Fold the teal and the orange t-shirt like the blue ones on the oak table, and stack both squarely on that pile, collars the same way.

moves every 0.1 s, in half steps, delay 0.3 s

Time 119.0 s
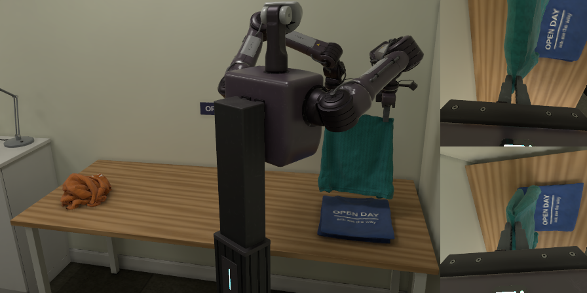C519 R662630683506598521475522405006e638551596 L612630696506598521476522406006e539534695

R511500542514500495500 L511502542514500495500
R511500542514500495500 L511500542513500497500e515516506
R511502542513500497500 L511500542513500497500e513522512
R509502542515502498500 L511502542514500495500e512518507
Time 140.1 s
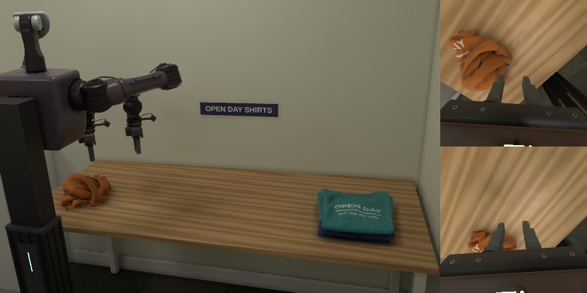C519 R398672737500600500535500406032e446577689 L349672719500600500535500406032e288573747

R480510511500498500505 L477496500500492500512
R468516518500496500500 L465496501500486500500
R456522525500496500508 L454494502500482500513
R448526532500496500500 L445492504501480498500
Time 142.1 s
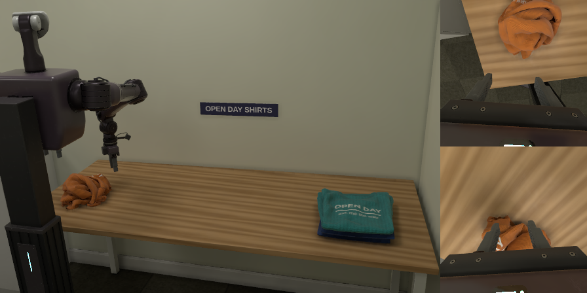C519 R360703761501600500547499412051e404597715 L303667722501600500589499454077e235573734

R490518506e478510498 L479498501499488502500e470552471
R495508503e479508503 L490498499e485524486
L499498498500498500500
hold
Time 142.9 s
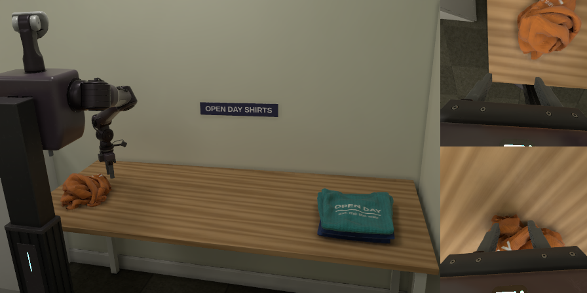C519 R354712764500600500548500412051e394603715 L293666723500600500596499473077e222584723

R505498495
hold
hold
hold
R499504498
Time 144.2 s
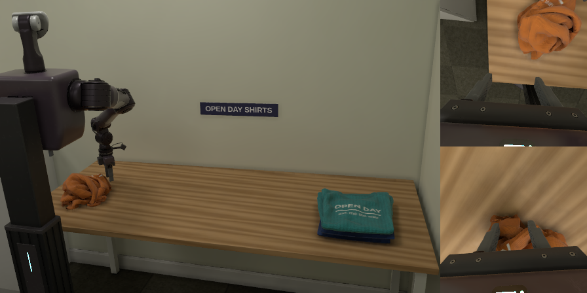C519 R352717764500600500548500412051e389607714 L293666723500600500596500473077e222584723

R501524498
R501522496500500500497
R503520497500500500496
R501516496500500500509
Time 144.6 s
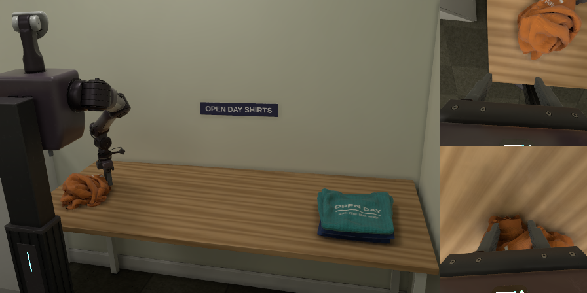C519 R351722764500600500548500412051e386610713 L293666723500600500596500473077e222584723

R501510496
hold
R503502495
hold
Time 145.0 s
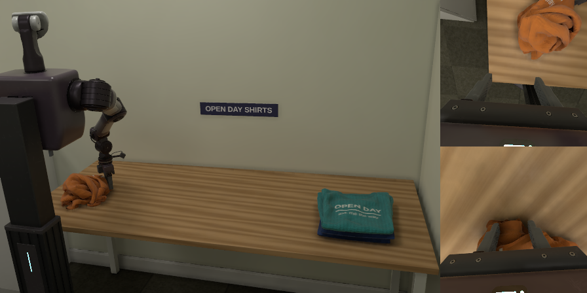C519 R350727764500600500547500412050e381614712 L293666723500600500596500473077e222584723

hold
hold
hold
hold
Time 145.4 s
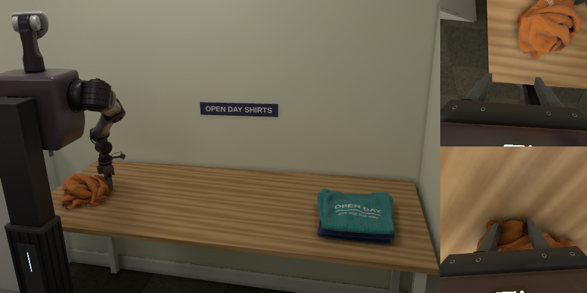C519 R350728764500600500548500412050e381614711 L293666723500600500596500473077e222584723

hold
R503498495500500500490
R503498495500500500490
R503500495500500500490
R503500495
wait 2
R503498495498500499490
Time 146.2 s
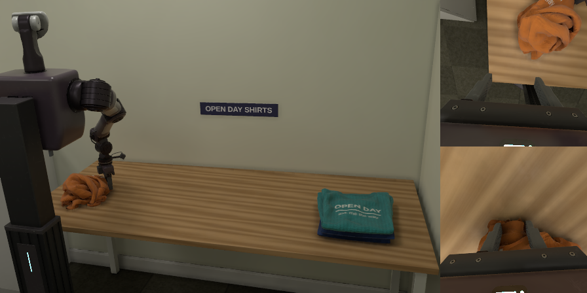C519 R350728764500600501548501412040e381614711 L293666723500600500596500473077e222584723

R503498495498500499490
R503500495501500498490
hold
R504498493
hold
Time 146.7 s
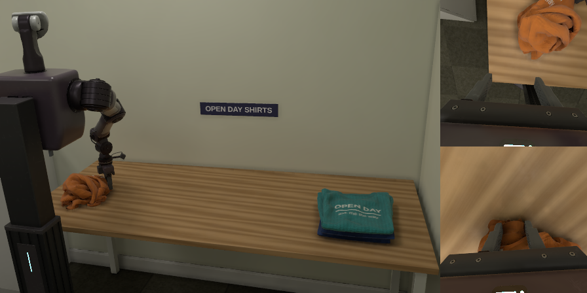C519 R350728764500600500548500412040e381614711 L293666723500600500596500473077e222584723

R503500495498500499503
R503500495498500499492
R503498495
R503498495500500500490
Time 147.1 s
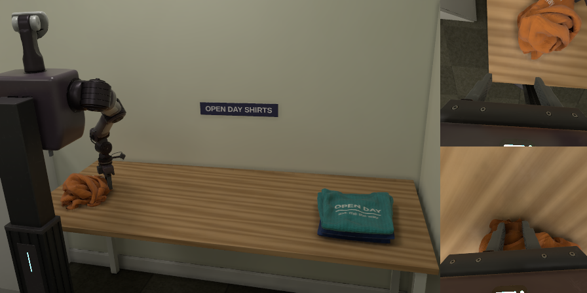C519 R350728764500600501548500412031e381614711 L293666723500600500596500473077e222584723

hold
hold
R503498495500500500491
R503498495500500500490
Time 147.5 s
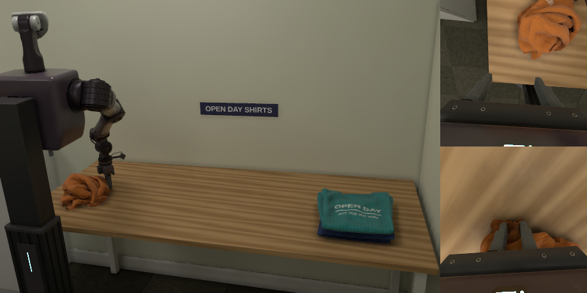C519 R350728764500600500548500412023e381614711 L293666723500600500596499473077e222584723

R503500495501500498490
hold
hold
hold
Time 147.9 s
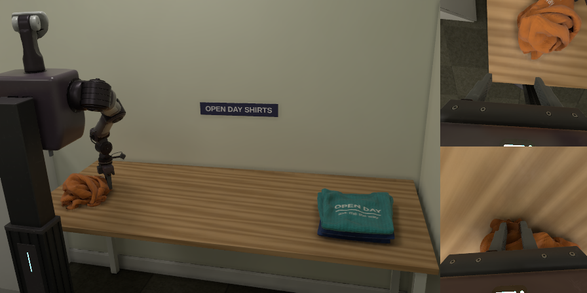C519 R350728764500600500548500412024e381614711 L293666723500600500596500473077e222584723

R503498497500502500494
hold
R503500495500500500494
hold
hold
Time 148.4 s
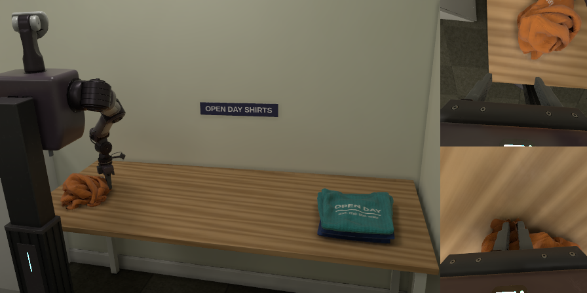C519 R350728764500600500548500412015e381614711 L293666723500600500596500473077e222584723

hold
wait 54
R505490495
R507482496
R509470498500500500495
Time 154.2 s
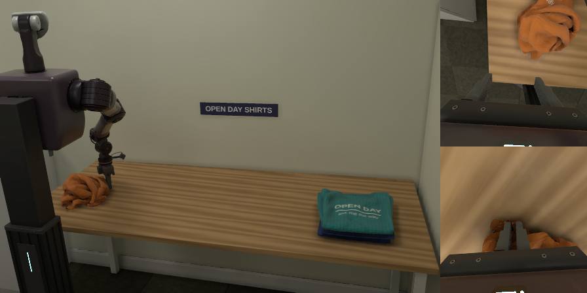C519 R350728764500600500548500412009e381614711 L293666723500600500596500473077e222584723

R511462499
R513454499
R513450497
R515450498
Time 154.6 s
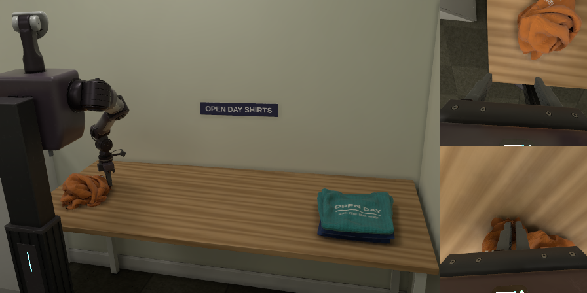C519 R352723764500600500548500412007e385612713 L293666723500600500596499473077e222584723

R515450498
R513450497
R516452496
R518452494
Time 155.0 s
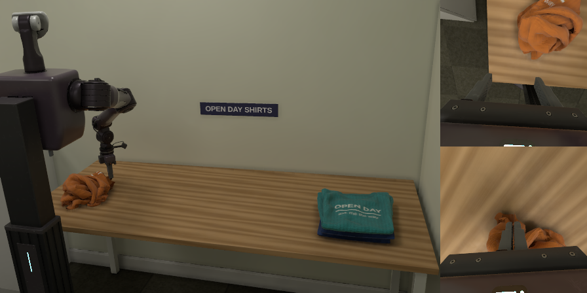C519 R354713765500600500548500412003e393605715 L293666723500600500596499473077e222584723

R518452494e525466500
R517452492
R517450492
R517450492
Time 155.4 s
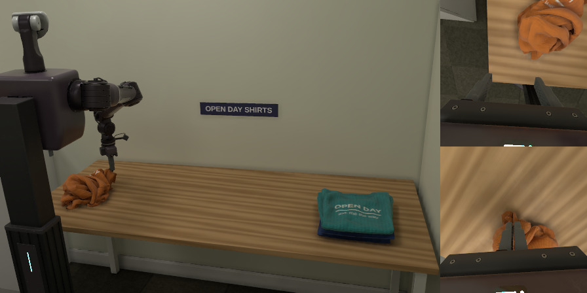C519 R358702764500600500548500412003e400598715 L293666723500600500596499473077e222584723

R517452492
R514458493
R514462493
R512470495
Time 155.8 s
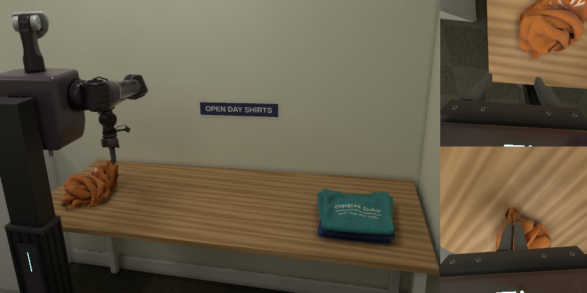C519 R361692763501600500548500412003e407591715 L293666723500600500596499473077e222584723

R509476496
hold
R503496497
hold
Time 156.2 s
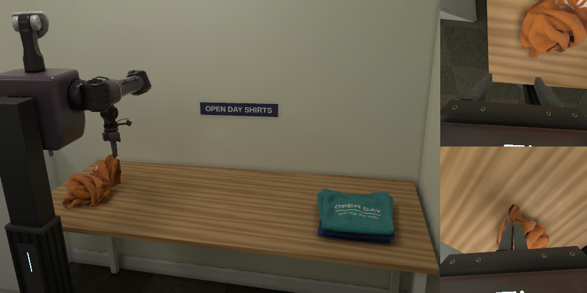C519 R364684763500600500548500412003e411586714 L293666723500600500596499473077e222584723

hold
hold
hold
R501498498
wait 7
R503490497e495488503 L503492497
R503478497e496476501 L503478497e503480505
R501462498e496466501 L501462498e501466502
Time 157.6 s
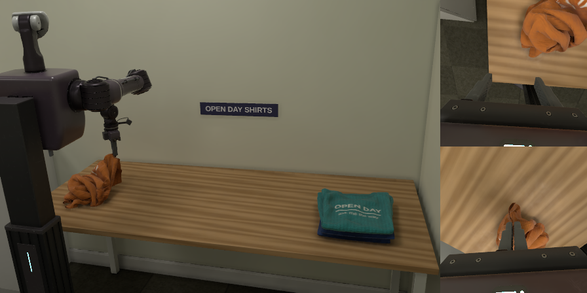C519 R364683762501600500548500412003e412585714 L293666723500600500596500473077e222584723

R501450496e498462501 L501450496e500462500
R501448496e498458501 L501450496e502458501
R501454496e496458501 L501456496e501456502
R501458496e496458501 L501456498e501458502
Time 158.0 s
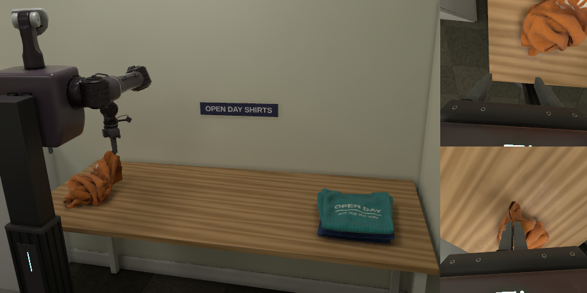C519 R364679763501600500548500412003e412580714 L293662723500600500596500473077e222579723

R501464496e496466501 L502462499e501464502
R501462496e496466501 L503464497e503464503
R502462499e496462501 L501464496e503460505
R503472497e493470502 L501472496e503468503
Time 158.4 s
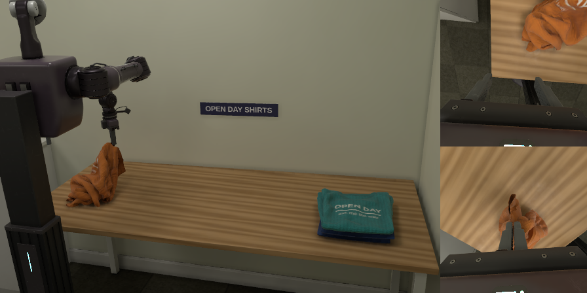C519 R364668762501600500548500412003e412571714 L293651723500600500596500473077e222570723

R501486496e493486502 Le501484502
hold
L501498498
hold
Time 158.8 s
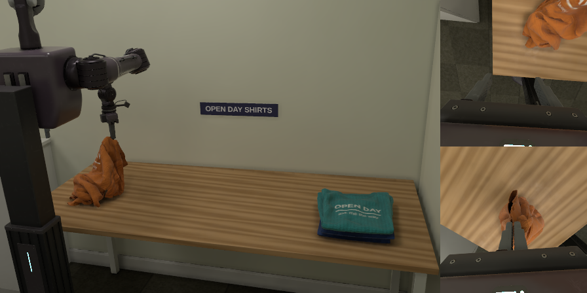C519 R364661762501600500548500412003e412563714 L293644723500600500596500473077e222562723

hold
hold
hold
hold
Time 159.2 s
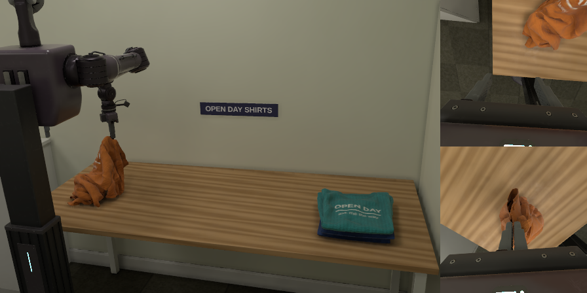C519 R364661763501600500548500412003e412562714 L293644723500600500596499473077e222561723

hold
R501488496503500503500
R503476495507500504500
R506464491509500505500
R507456489511500505500
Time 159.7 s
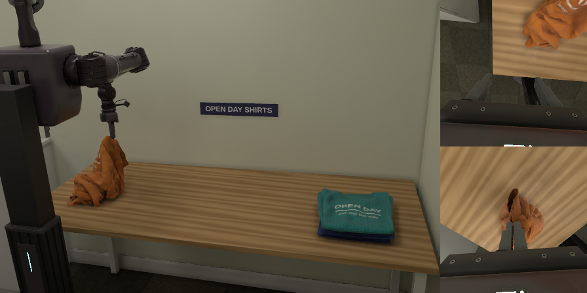C519 R364661763501600500548500412003e412562714 L293644723500600500596500473077e222561723

R506446491515500506500
R505442491517500507500
R505438491516500509500
R507440489516500509500
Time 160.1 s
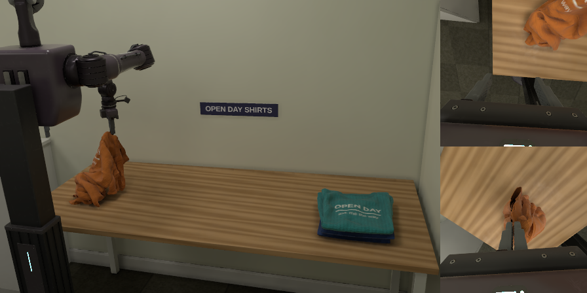C519 R365654762497600507548507412003e419559711 L293644723500600500596499473077e222561723

R506440491517500507500
R506440491515500506500e533472471
R506438491516500509500
R506438491516500509500
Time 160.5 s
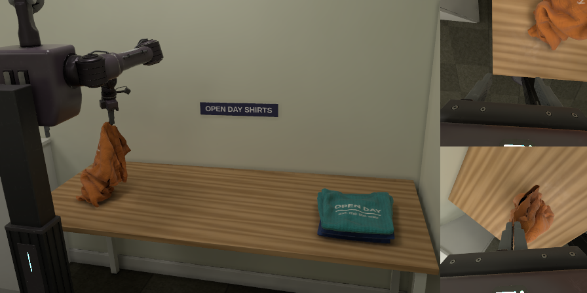C519 R366641760492598520547521414003e429554705 L293644723500600500596499473077e222561723

R505438491517500507500
R502440492517500507500
R500438494517500507500
R500438494517500507500
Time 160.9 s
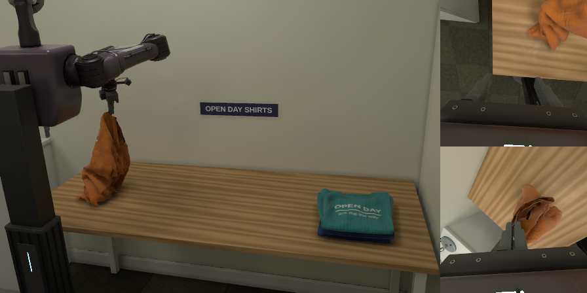C519 R367627759486594532545534418003e437548697 L293644723500600500596499473077e221561723

R502438494516500509500
R502436494518500509500
R502436494519500507500e519484468
R502436494517500507500e517482469
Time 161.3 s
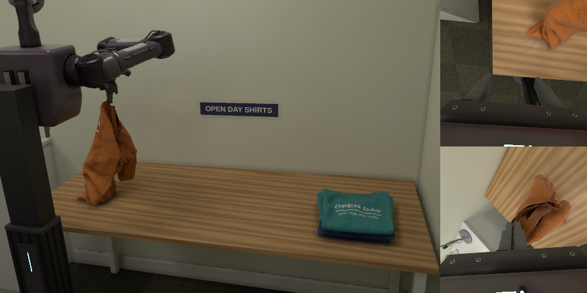C519 R367614758482588544543547423003e443545691 L293644723500600500596500473077e221561723

R500436494517500507500
R500438494517500507500
R500438494516500509500
R502436494518500509500
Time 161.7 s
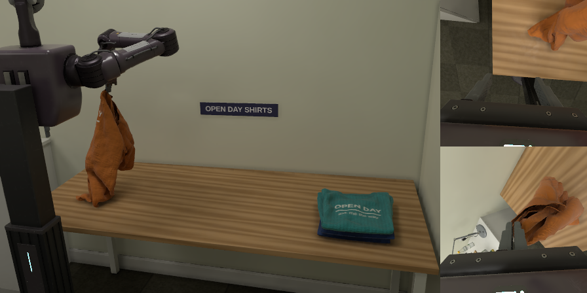C519 R367600757477580555540559430003e447542683 L293644723500600500596500473077e222561723

R502434494519500507500
R500434494517500507500
R498436493515500506500e506488477
R497436495515500506500e506486477
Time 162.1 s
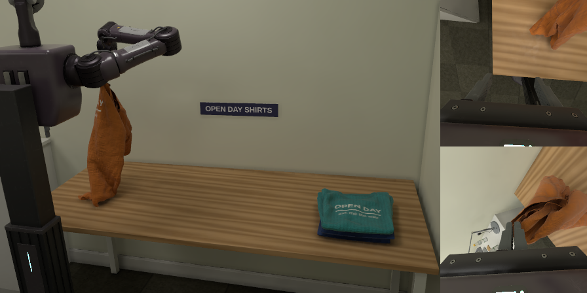C519 R367587756473571565536570438003e451541676 L293644723500600500596500473077e222561723

R499436498515500506500
R499436498517500507500
R499436496517500507500
R499434496514500508500
